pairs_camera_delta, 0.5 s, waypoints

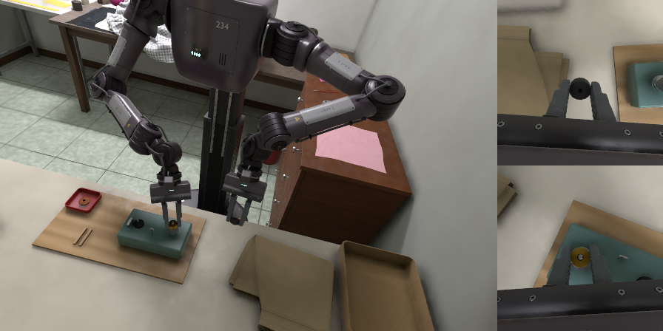R -224 171 843, 3 98 18, -94 8 -32, 24. L -36 149 793, -27 95 18, -94 -30 15, 27. Camera 840, 17 -72 -67

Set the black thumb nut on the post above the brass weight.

R: position x=-1 y=+4 z=+5 rotation rx=+0.1 ry=+0.0 rz=+0.0 grip=+15 | L: position x=+0 y=+0 z=+0 grip=-12
